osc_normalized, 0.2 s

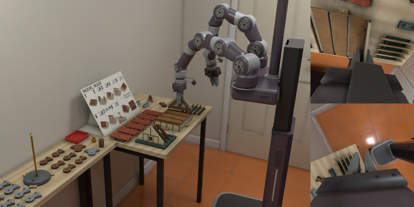R 319 -284 189, -15 -29 -94, -96 28 7, 18. L 488 -64 119, -1 1 -100, -8 -100 -1, 16. Base. Camera -182 1937 948, 36 -86 -37, -92 -39 0

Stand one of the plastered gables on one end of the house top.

[0.000, 0.000, 0.000, 0.000, 0.000, 0.000, 0.62, 0.000, -0.009, -0.006, 0.043, -0.026, 0.000, 0.99, 0.000, 0.000, 0.000]
